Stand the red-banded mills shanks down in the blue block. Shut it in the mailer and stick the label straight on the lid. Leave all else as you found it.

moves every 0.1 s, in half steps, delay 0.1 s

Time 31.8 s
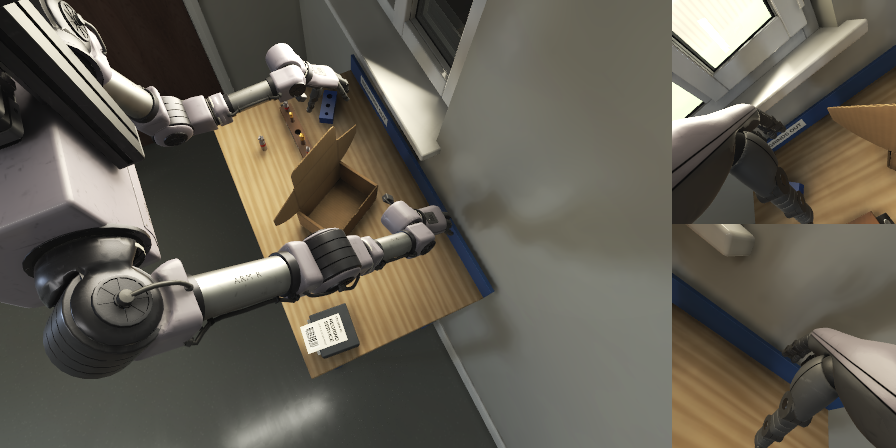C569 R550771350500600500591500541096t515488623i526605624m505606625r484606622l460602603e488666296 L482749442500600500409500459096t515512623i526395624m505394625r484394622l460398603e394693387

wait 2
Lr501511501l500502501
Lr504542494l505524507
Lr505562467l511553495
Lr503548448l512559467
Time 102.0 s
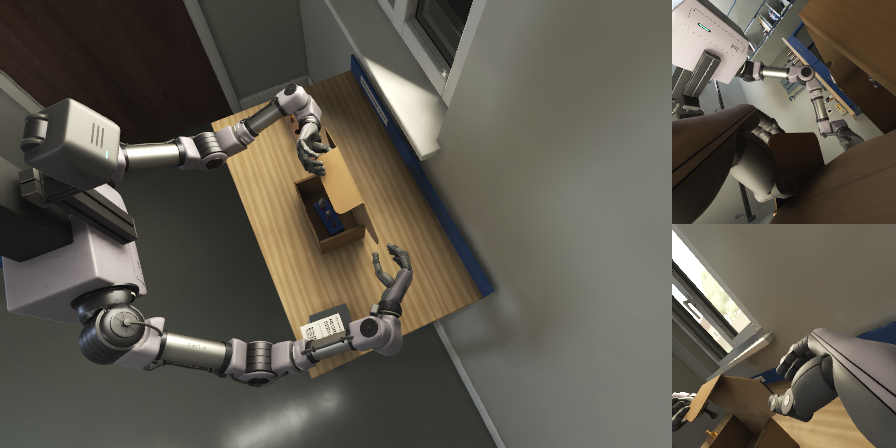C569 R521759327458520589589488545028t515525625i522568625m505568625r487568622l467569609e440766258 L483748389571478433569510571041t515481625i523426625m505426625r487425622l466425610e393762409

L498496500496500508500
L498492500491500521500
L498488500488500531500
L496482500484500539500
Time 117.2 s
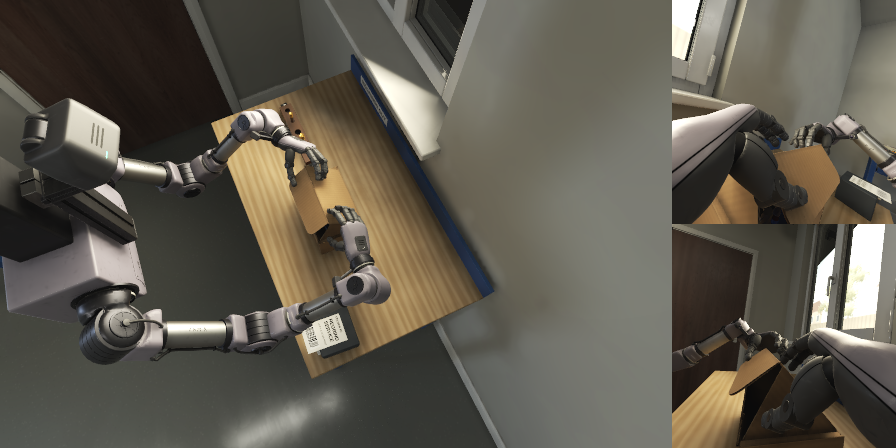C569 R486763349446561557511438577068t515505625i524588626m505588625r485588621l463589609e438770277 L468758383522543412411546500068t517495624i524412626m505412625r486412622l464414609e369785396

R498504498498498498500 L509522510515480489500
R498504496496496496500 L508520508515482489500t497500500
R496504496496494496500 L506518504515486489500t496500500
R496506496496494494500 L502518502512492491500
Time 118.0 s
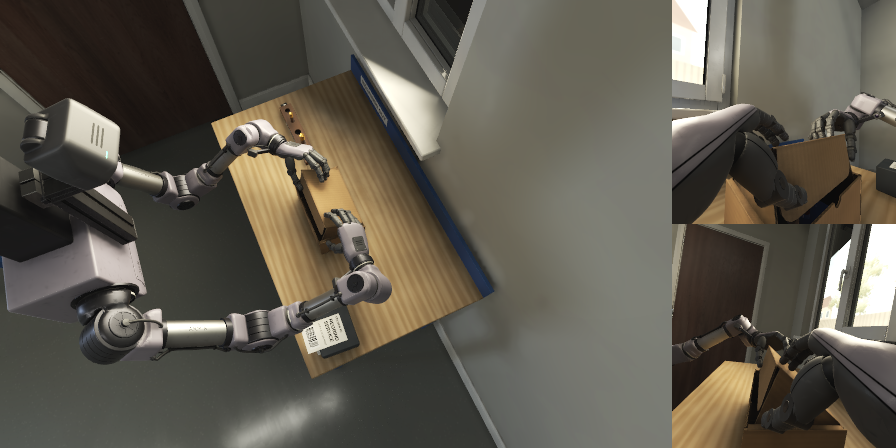C569 R484766346446568549502442581069t515505625i524589626m505588625r485589621l463589609e438769278 L469767384543554428419559496068t515495624i524412626m505412625r486412622l464414609e363789387

R490518495494494494500 L490506497
R488522495494492492500 L482498497
R488526495494492492500i500498500 L472486502
R486528497 L457470512t499496500
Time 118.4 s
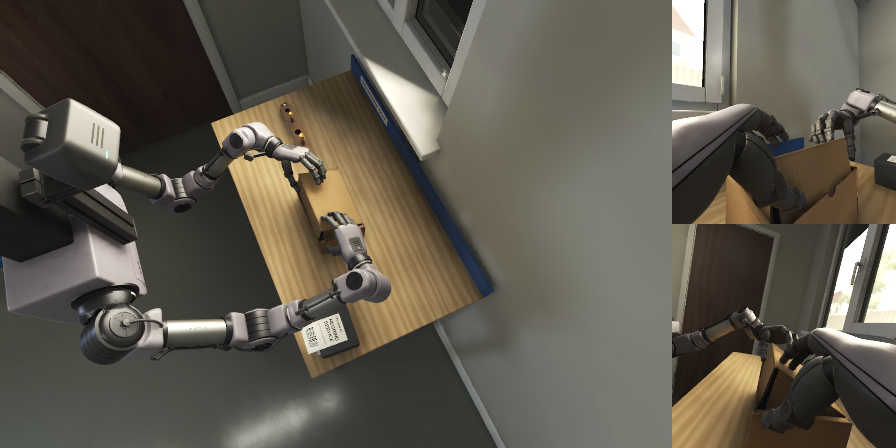C569 R482770345447572544496445584070t515505625i524590625m505590625r485589621l463589609e438770279 L467767383543555428419559496070t512496624i524412626m505412625r486412622l464414609e361790386

R486532497496496498500i500498500m500498500 L443460527t502499500
R488532497 L444454543t503500500
R490530499i500501500m500497500 L455454553
R492524498i500501500r500499501 L470464544
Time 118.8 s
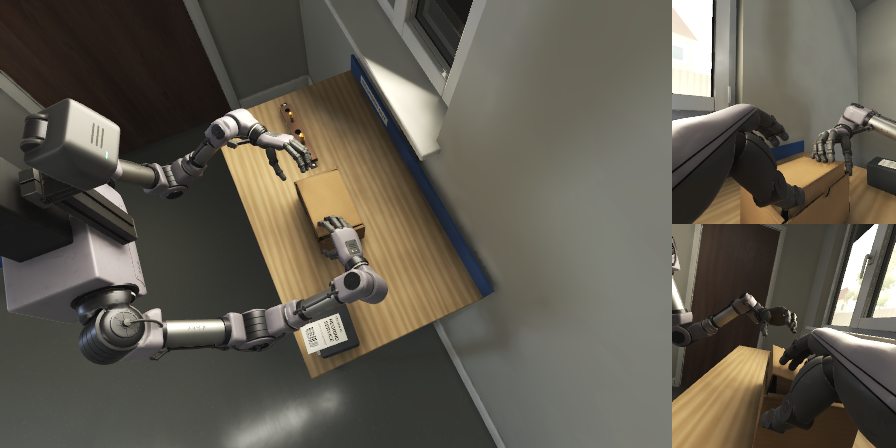C569 R479777344447574542493447584068t515505625i524588625m505588625r485590621l463589609e435772279 L455757392543555428419559497068t514494624i524412626m505412625r486412622l464414609e350789403

R494520498m500499500r500498501 L482478527
R496516496m500501500 L491492511
R498512496r500497500
R498508498r500496500
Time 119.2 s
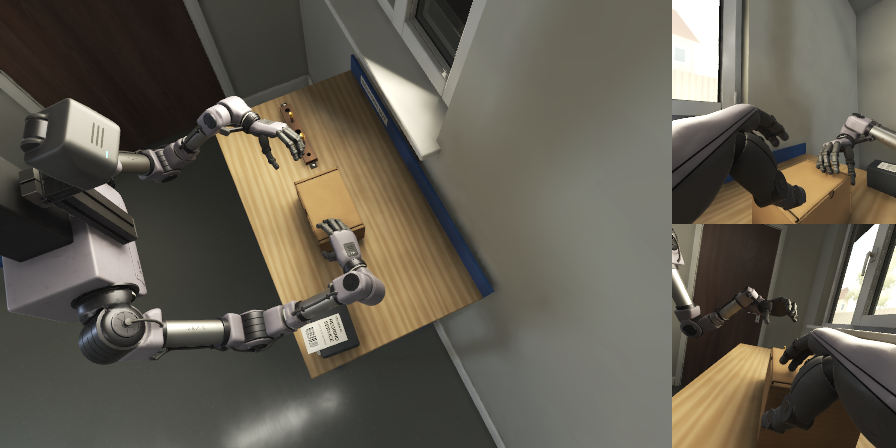C569 R479780344447574542493447584068t515505625i524588625m505588625r485591622l463589609e434773278 L452754396543555428419559497068t515494624i524412626m505412625r486412622l464414609e346786411

R498502500r500495500
R500490498 L500500500
R502478494
R509460479r500499500
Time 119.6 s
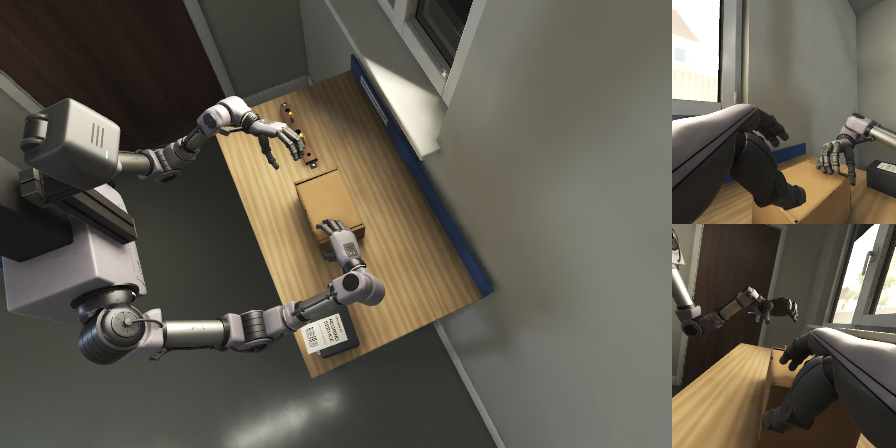C569 R479778343447574542493447585068t515505625i524588625m505588625r486586622l463589609e434773278 L452754396543555428419559497068t515494624i524412626m505412625r486412622l464414609e346786411

R516448465r500502500
R521444453
R521450451
R516464463500500500500
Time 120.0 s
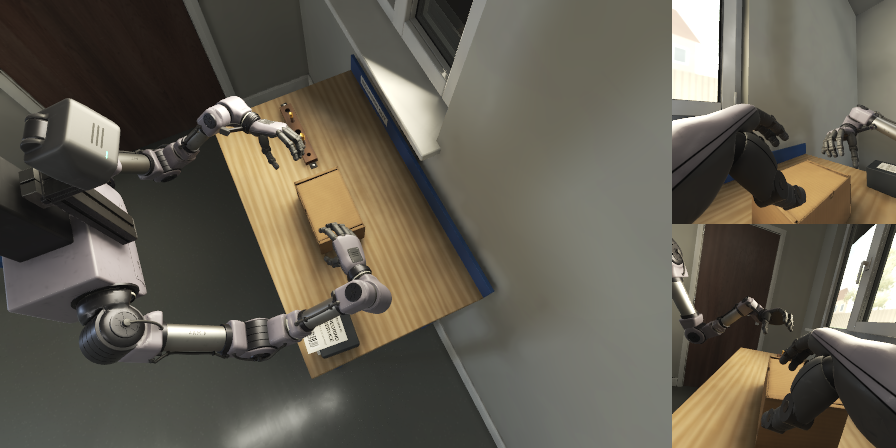C569 R482767334447574542493447585068t515505625i524588625m505588625r486588622l463589609e439769271 L452754396543555428419559497068t515494624i524412626m505412625r486412622l464414609e346786411

R509478477
R503490490
hold
hold
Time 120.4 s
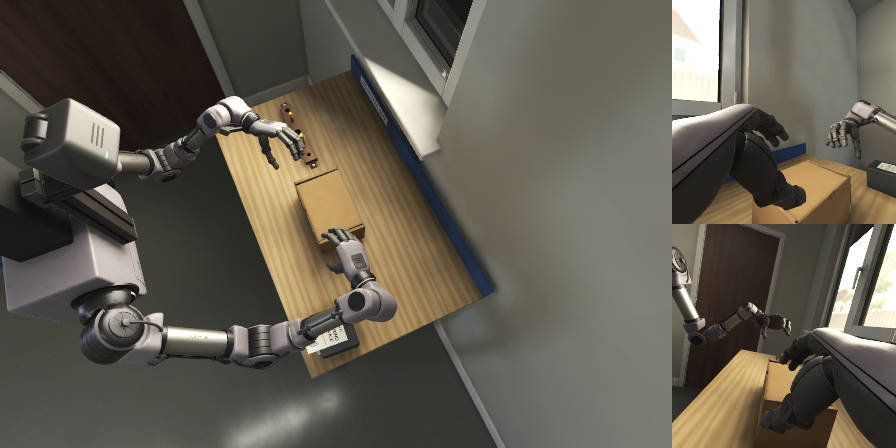C569 R484764331447574542493447585068t515505625i524588625m505588625r486588622l463589609e440767268 L452754396543555428419559497068t515494624i524412626m505412625r486412622l464414609e346786411

hold
R508504494506504500500t500501500i500497500m500496500r500497500l501495500
R517508485514510499500t500505500i499493500m500493500r501493500l502492500
R532514468524520497500t500508500i499490500m500490500r501490500l502490500
R547516453532530494500t500510500i499490500m500495500r500495500l501495500
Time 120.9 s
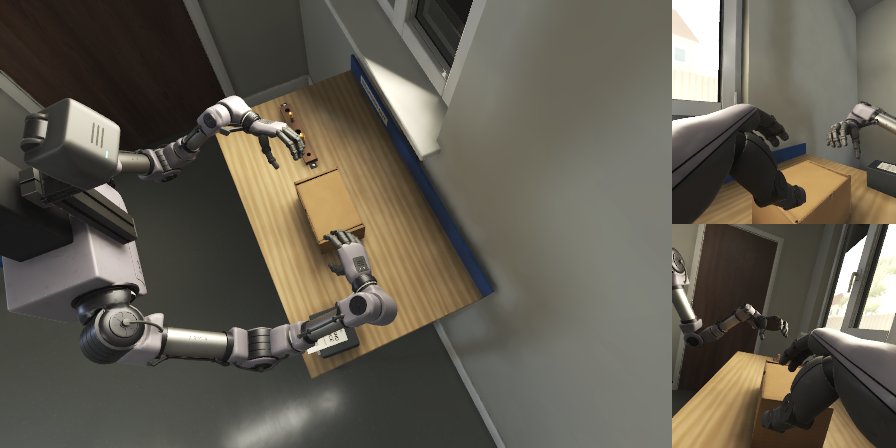C569 R486765329450571550497441581060t515508625i524583625m505583625r486583622l465582609e439768262 L452754396543555428419559497068t515494624i524412626m505412625r486412622l464414609e346786411

R557516439534536492500t500509500i500495500m500495500r500495500l501496500
R564514430532542492500t500502500i500497500m500496500r500496500
R570514422528546490500t500503500
R569512416523548489500t500503499i500497500m500499500
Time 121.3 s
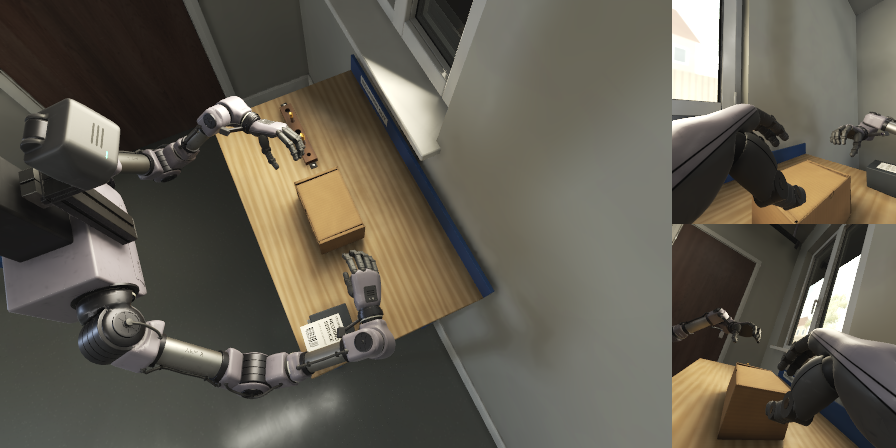C569 R500768317472558576514424563045t515516625i523576626m505576625r487576622l466577609e435767244 L452754396543555428419559497068t515494624i524412626m505412625r486412622l464414609e346786411

R567510414517548489500t500501500i500499500
R567510410511548489500t500501500
R563508408507546490500i500501500
R561506404505546490500
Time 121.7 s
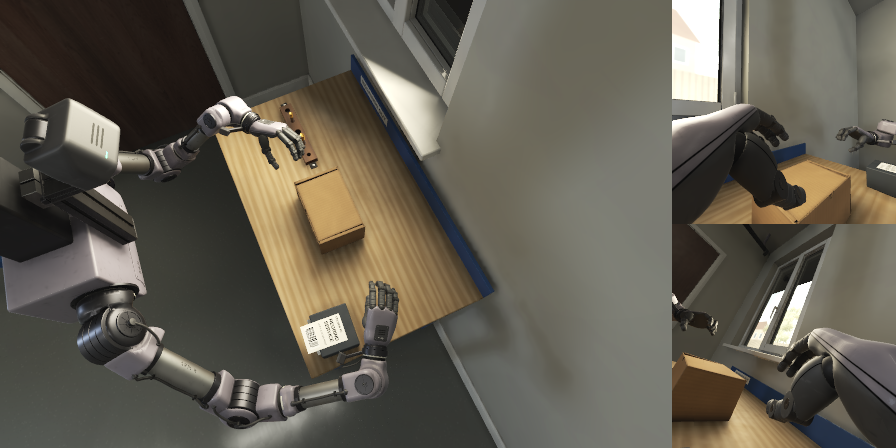C569 R516769298506550586526416547042t515518625i523574625m505576625r487576622l466576609e430764230 L452754396543555428419559497068t515494624i524412626m505412625r486412622l464414609e346786411

R557506405501544490500
R551504405498542492500
R547504403496542492500
R544504401494540492500
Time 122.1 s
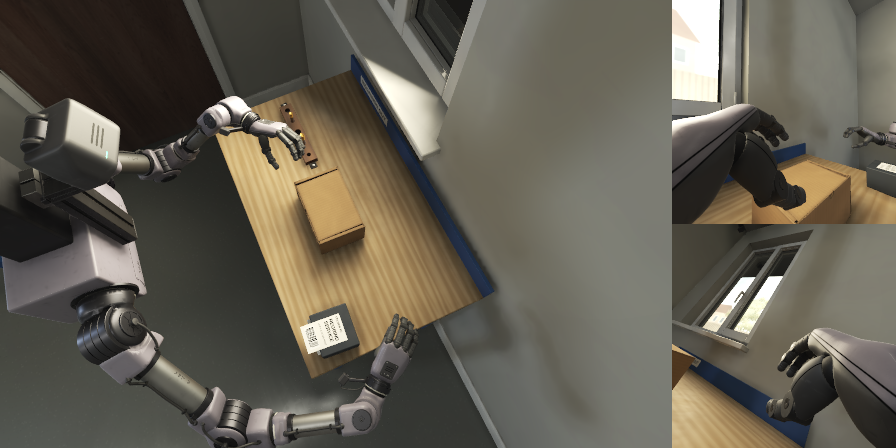C569 R529770276537548579534413537042t515519625i523575625m505576625r487576622l466576609e426758219 L452754396543555428419559497068t515494624i524412626m505412625r486412622l464414609e346786411

R542502397492540494500
R538500400490540495500
R533500402490538495500
R527500408490534497500
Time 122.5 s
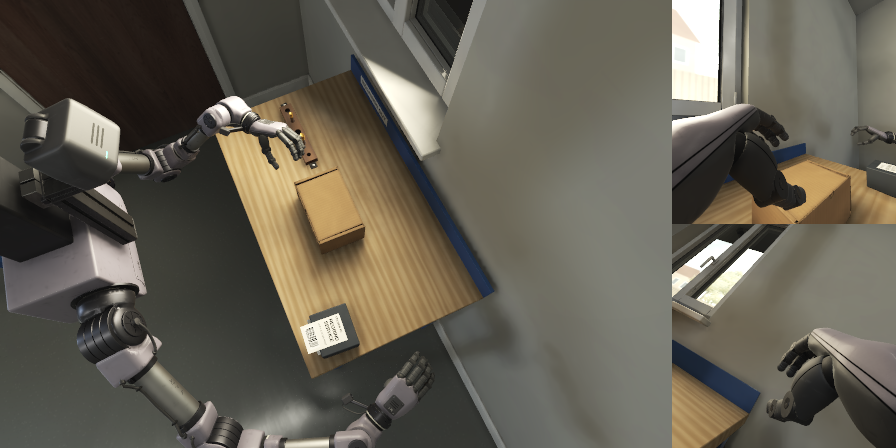C569 R539771253561551561540414531042t515519625i523575625m505576625r487576622l466576609e423752211 L452754396543555428419559497068t515494624i524412626m505412625r486412622l464414609e346786411

R518498429490526499500
R511498455494516498500
R507500480498508498500
R502500496
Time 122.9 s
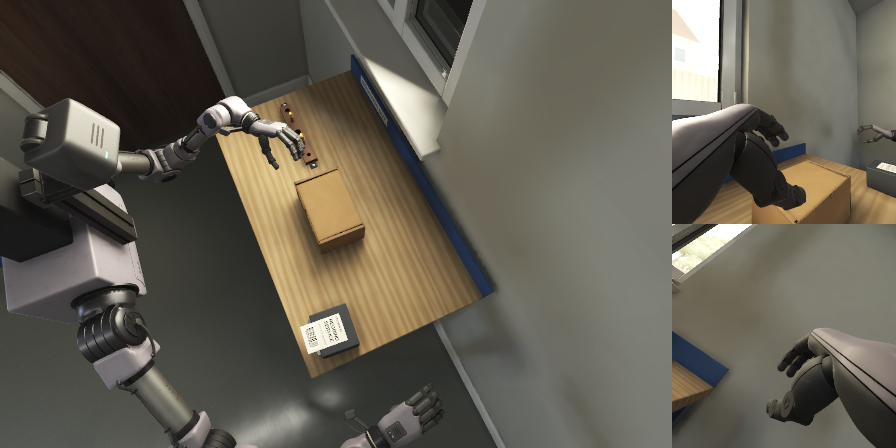C569 R543771239570553547544415529042t515519625i523575625m505576625r487576622l466576609e421749208 L452754396543555428419559497068t515494624i524412626m505412625r486412622l464414609e346786411

hold
hold
hold
B498504498
B494512495
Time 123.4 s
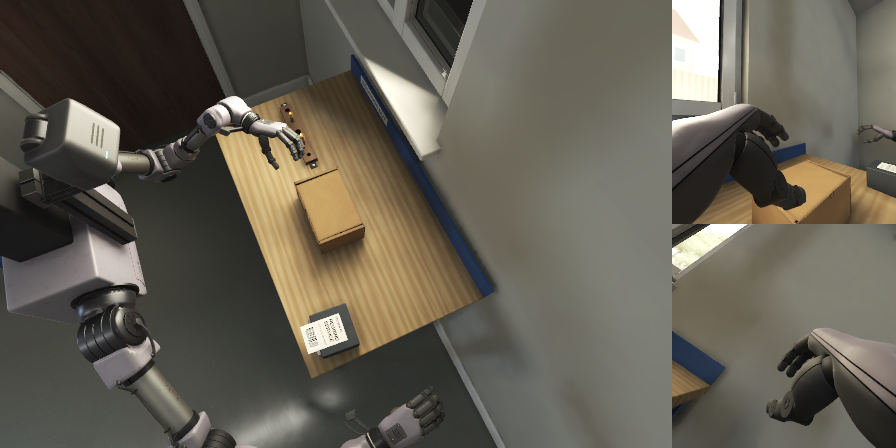C569 R543770239571553547544415529042t515519625i523575625m505576625r487576622l466576609e421749208 L452754396543555428419559497068t515494624i524412626m505412625r486412622l464414609e346786411

B490522492
B487531489
B483539486
B480546483
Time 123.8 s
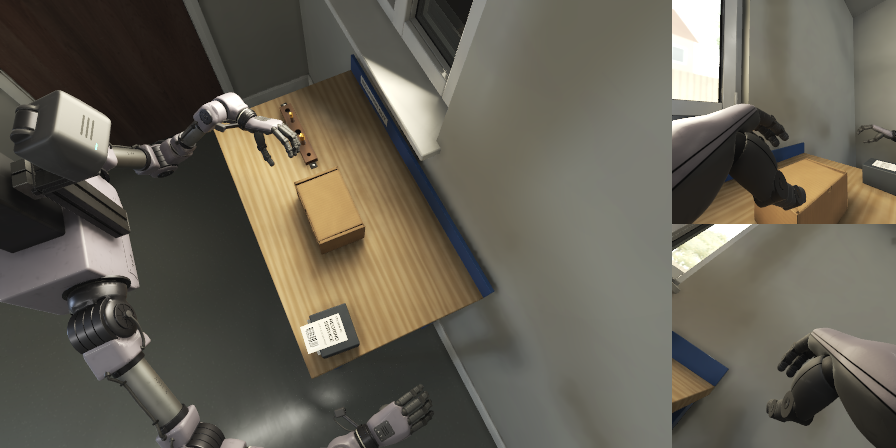C569 R532770241572553545545415528042t515519625i523575625m505576625r487576622l466576609e408749215 L446754401541555427419559499068t515494624i524412626m505412625r486412622l464414609e339786421

B478552480
B476557478
B474561477
B474562477
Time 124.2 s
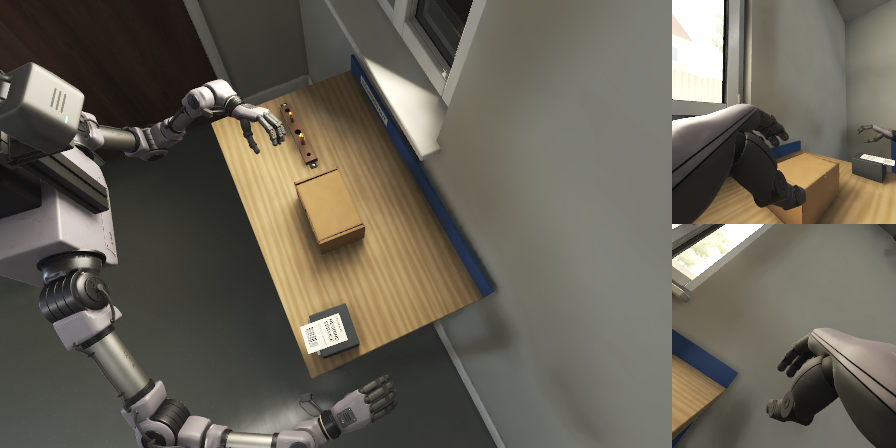C569 R509770248575553541546415525042t515519625i523575625m505576625r487576622l466576609e382749230 L433754412536555425419559504068t515494624i524412626m505412625r486412622l464414609e327786440

B473564477
B474562477
B474562477
B476558478
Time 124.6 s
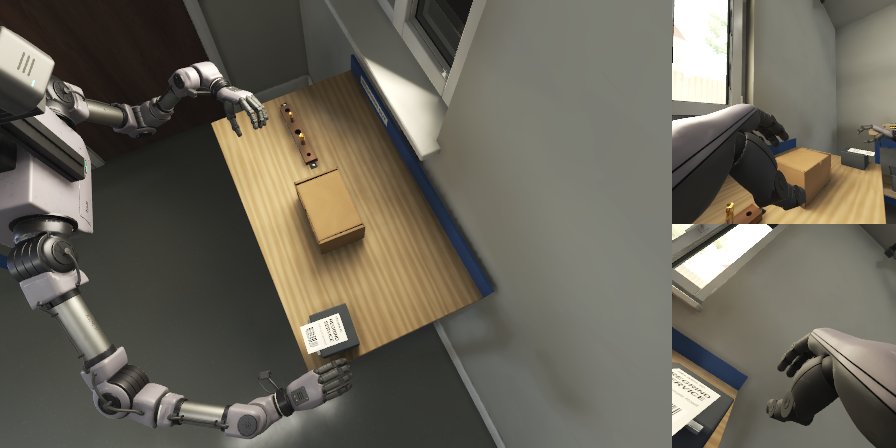C569 R483770258577553535548415521042t515519625i523575625m505576625r487576622l466576609e355749249 L419754427531555422420559510068t515494624i524412626m505412625r486412622l464414609e315786462

B478552480
B480547482
B482541485
B486532488
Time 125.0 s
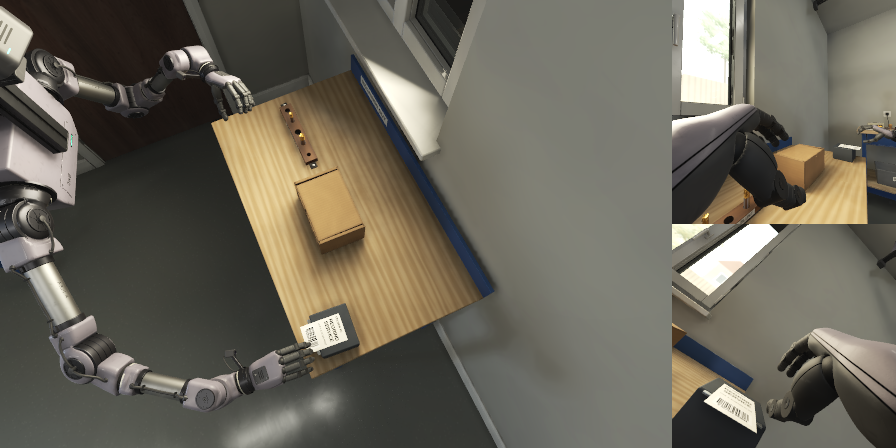C569 R462771267579553531549415519042t515519625i523575625m505576625r487576622l466576609e335749265 L408754440526555420421559514068t515494624i524412626m505412625r486412622l464414609e307786479

B489524491
B493515494
B497507497
hold
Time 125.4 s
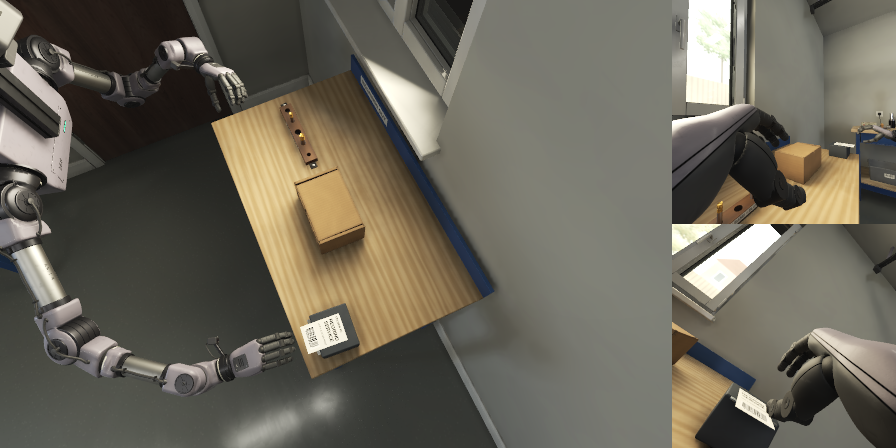C569 R454771272580553529550415517042t515519625i523575625m505576625r487576622l466576609e328749271 L404754446524555420421559516068t515494624i524412626m505412625r486412622l464414609e304786486

hold
hold
hold
hold
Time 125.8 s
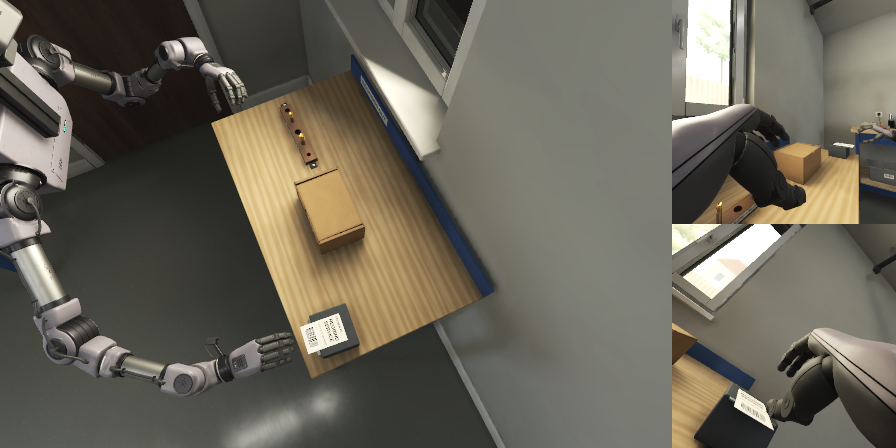C569 R454770271580553529550415517042t515519625i523575625m505576625r487576622l466576609e329749271 L404754445524555420421559516068t515494624i524412626m505412625r486412622l464414609e304786486

hold
hold
R504512500t500504500i500497500m500497500r500497500l501496500
R508526500t500506500i500495500m500495500r500495500l501495500
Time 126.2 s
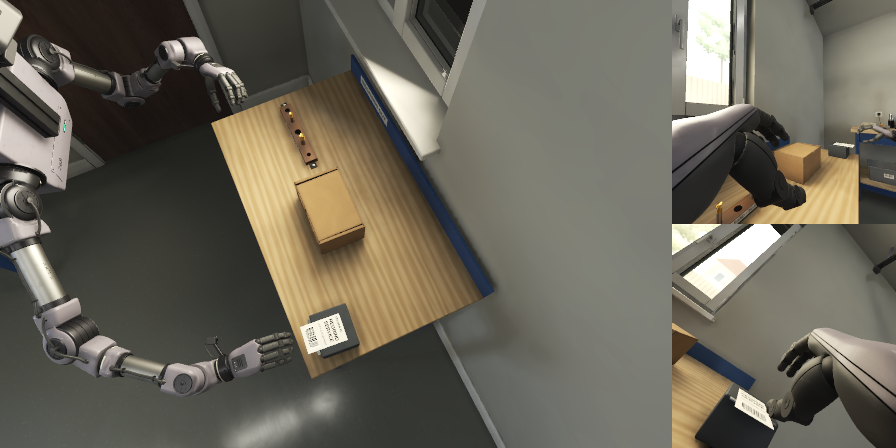C569 R454771271580553529550415517040t515520625i523574625m505575625r487575622l466575609e329750271 L404754445524555420421559516068t515494624i524412626m505412625r486412622l464414609e304786486

R514550499500502500500i499495500m500495500r500495500l501495500
R522564501t500505500i499495500m500495500r500495500l501495500
R537558508t500505500i499495500m500495500r500495500l501495500
R549538513t500505500i499494500m500495500r500495500l501495500
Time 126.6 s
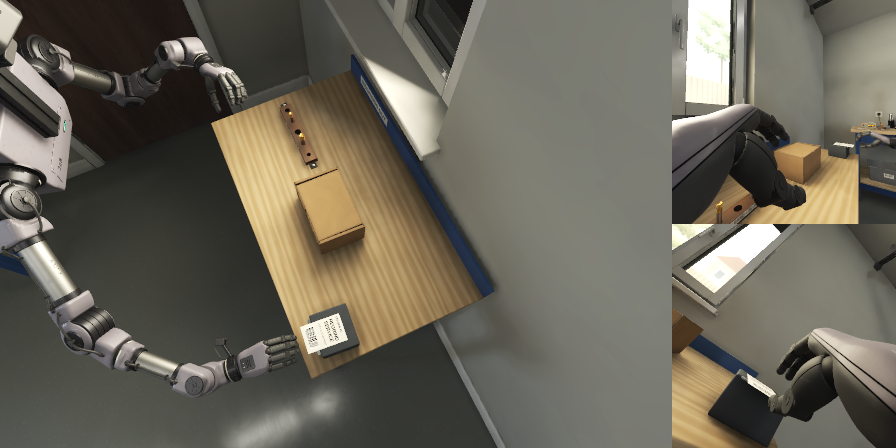C569 R459783272580552528550415517027t515526625i522568626m505568625r487568622l467568609e338755280 L404754446524555420421559516068t515494624i524412626m505412625r486412622l464414609e304786486

R545518513t500505500i499494500m500495500r500495500l501495500
R531508510t500505500i499494500m500495500r500495500l501495500
R514504503t500505500i499494500m500495500r500495500l501495500
Rt500505500i499494500m500495500r500495500l501495500
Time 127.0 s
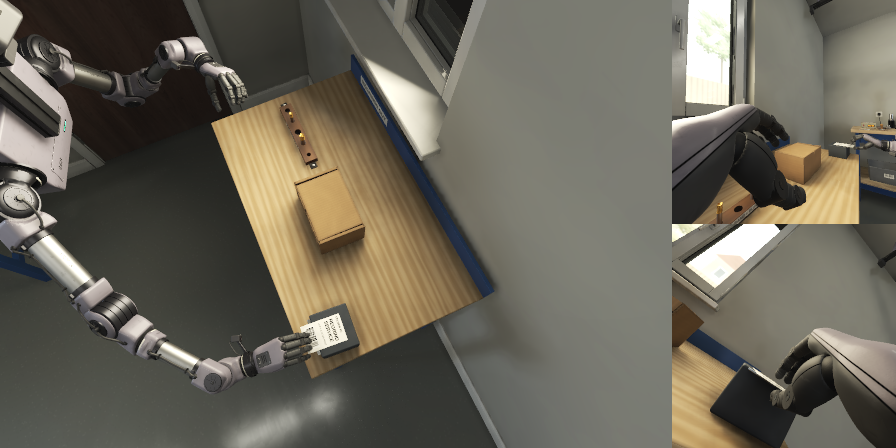C569 R466785274580552528550415517013t515533625i522560626m505562625r488562622l469562609e348754286 L404754445524555420421559516068t515494624i524412626m505412625r486412622l464414609e304786486

R500500500t500505500i499494500m500495500r500495500l501495500
Rt500506500i499493500m500495500r500495500l501495500
Rt500506500m500495500r500494500l501495500
Rt500506499i500497499m500495500r501494500l501495500
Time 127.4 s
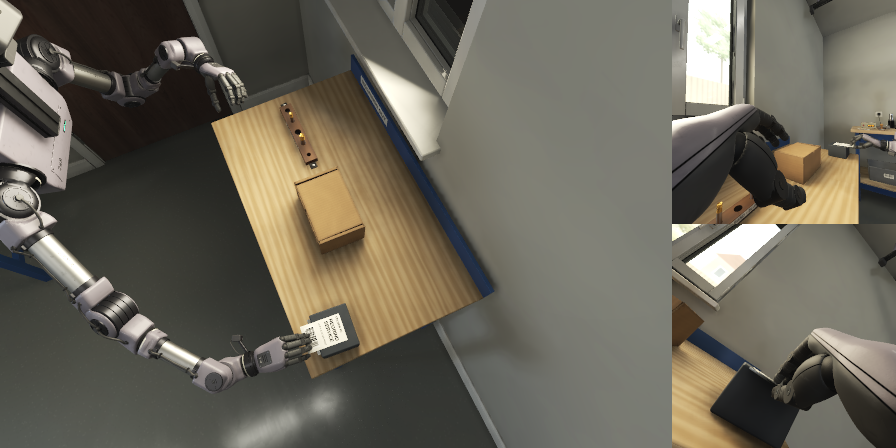C569 R466785274580553528550415517003t515538625i521554627m505556626r488556622l470556609e348754286 L404754446524555420421559516068t515494624i524412626m505412625r486412622l464414609e304786486

Rt500504499i500495499m500499500r500495500l501496500
Rt500508497i499493498m500499499r501494500l501494500
Rt501513495i499490496m500498498r500498499
Rt502516494i499489496m500497498r500497498
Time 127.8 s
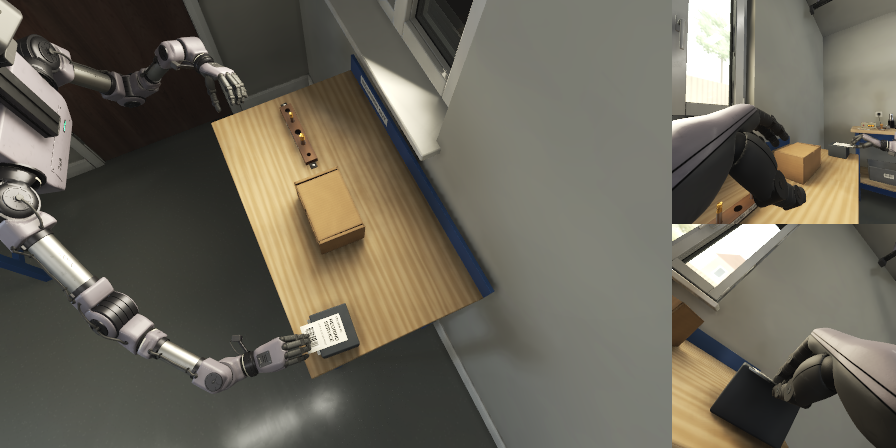C569 R466785274580552528550415517000t515539625i521553626m505554625r489551623l471549610e348754286 L404754446524555420421559516068t515494624i524412626m505412625r486412622l464414609e304786486

Rm500498499r500496498
Rr500497499
hold
hold
R502494500
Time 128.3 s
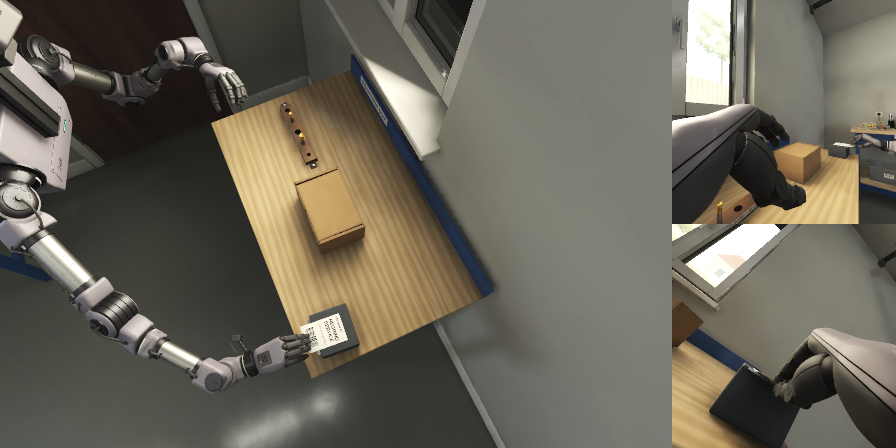C569 R466785274581552528549415517000t515540624i521553626m505553625r489551622l472548609e348754286 L404754446524555420421559516068t515494624i524412626m505412625r486412622l464414609e304786486

R504484502
R508470504
R510462503
R508472502t502512496r500496498
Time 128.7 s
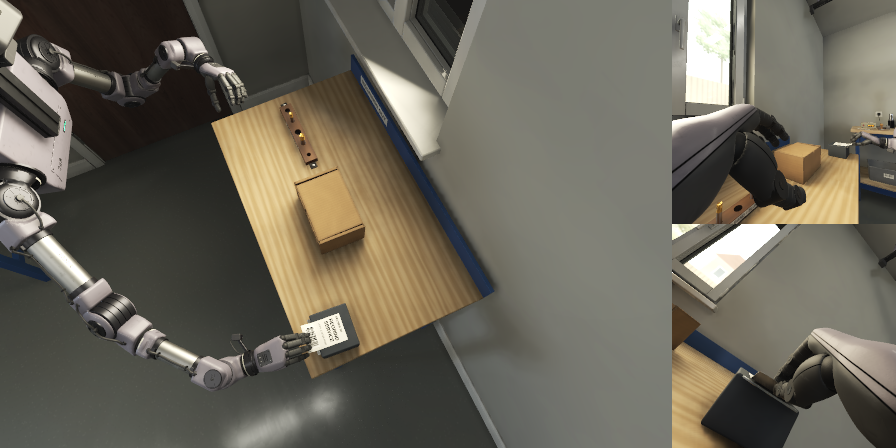C569 R468779275580553528550415517000t515542624i521552626m505553625r489550622l472548609e346754285 L404754445524555420421559516068t515494624i524412626m505412625r486412622l464414609e304786486

hold
hold
Rr500501500
hold
